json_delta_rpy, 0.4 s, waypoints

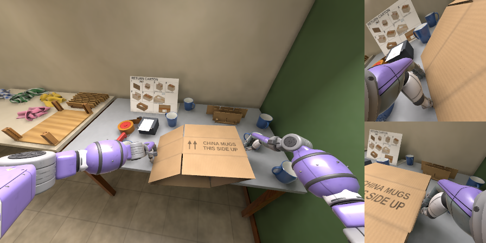R 534 -270 900, -3 44 -90, 100 7 0, 0, tips 14 40 124, 21 49 125, 4 49 125, -12 51 121. L 489 235 797, 2 -11 -99, -99 -15 0, 68, tips 10 -8 125, 18 -92 126, 4 -90 126, -13 -92 122. Base. Head 7 41. Camera 96 11 1435, 75 10 -66, 13 -99 0

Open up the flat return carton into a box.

{"right": {"position": {"x": -4.4, "y": 57.0, "z": 39.3}, "rotation": {"roll": 7.9, "pitch": 0.7, "yaw": 0.5}, "thumb": {"thumb_x": 0.4, "thumb_y": 3.3, "thumb_z": -1.0}, "index": {"index_x": 0.2, "index_y": -0.5, "index_z": -0.1}, "middle": {"middle_x": -0.7, "middle_y": -0.7, "middle_z": -0.5}, "ring": {"ring_x": 0.0, "ring_y": 0.5, "ring_z": -0.3}}, "left": {"position": {"x": -0.2, "y": -5.8, "z": -2.1}, "rotation": {"roll": -6.4, "pitch": -0.9, "yaw": -0.4}, "grip": 0.75, "thumb": {"thumb_x": 5.5, "thumb_y": 3.1, "thumb_z": 0.1}, "index": {"index_x": 3.1, "index_y": 1.9, "index_z": -0.1}, "middle": {"middle_x": 0.1, "middle_y": -0.5, "middle_z": 0.1}, "ring": {"ring_x": -0.1, "ring_y": -0.5, "ring_z": 0.0}}, "base": {"forward": 0.1, "left": 0.1, "turn_left": 0.0}}
